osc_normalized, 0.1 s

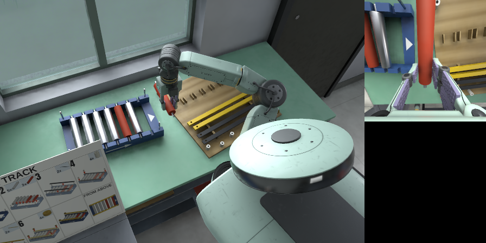R 646 -58 123, 0 0 -100, -22 -98 0, 31. Base. Camera 34 403 1083, 44 -39 -81, -60 -79 5

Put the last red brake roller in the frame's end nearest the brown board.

[0.030, 0.125, -0.031, 0.000, 0.001, -0.011, 0.63, 0.000, 0.000, 0.000]
